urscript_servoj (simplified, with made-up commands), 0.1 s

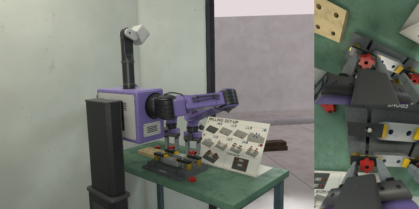R joints 97 37 64 116 -71 -80 -94, 408 -104 102, -1 0 -100, -25 97 0, 56. L joints 100 28 62 112 -69 -77 118, 407 66 101, 0 1 -100, 24 -97 -1, 56. Torso joints 825. Base. Camera -858 -1189 613, 67 73 -13, 73 -68 -4
right: servoj([1.6971, 0.6514, 1.1127, 2.0215, -1.2414, -1.4003, -1.6349])
right: rq_move(103)
left: servoj([1.7375, 0.4915, 1.0775, 1.9574, -1.2075, -1.3454, 2.0593])
left: rq_move(103)
set_torso([0.825])
set_base([0.000, 0.000, 0.0000])

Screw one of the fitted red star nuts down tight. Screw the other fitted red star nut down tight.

right: servoj([1.6368, 0.6715, 1.1754, 2.0206, -1.2556, -1.4579, -2.2802])
left: servoj([1.8032, 0.4595, 1.0117, 1.9551, -1.1789, -1.2704, 2.6902])
